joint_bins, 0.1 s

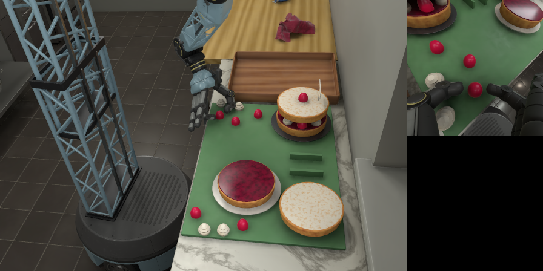R joints 19 98 23 122 30 -87 76, 476 -30 22, 49 -45 -75, -56 -82 12, 45, tips 0 -35 157, 30 123 159, 0 33 160, -30 116 165. Torso joints 906. Camera 791 -1129 955, -25 70 -67, 96 26 -8

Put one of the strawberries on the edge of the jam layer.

128 128 128 128 128 128 128 73 128 130 128 128 128 128 128 128 128 128 130 127 128
